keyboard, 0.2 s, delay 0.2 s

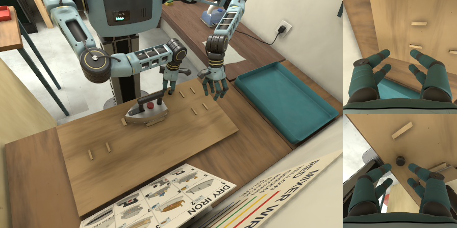R 62 641 580, -5 100 0, 0 0 -100, 33, tips 19 -24 131, 19 25 131, -19 25 131, -19 -25 131. L 270 573 499, 21 91 -37, -45 43 79, 40, tips 19 28 131, 19 -28 131, -19 -28 131, -19 28 131. Base. Camera 1507, 11 83 54, 99 -13 0

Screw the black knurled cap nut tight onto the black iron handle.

R> a1 r1 x1
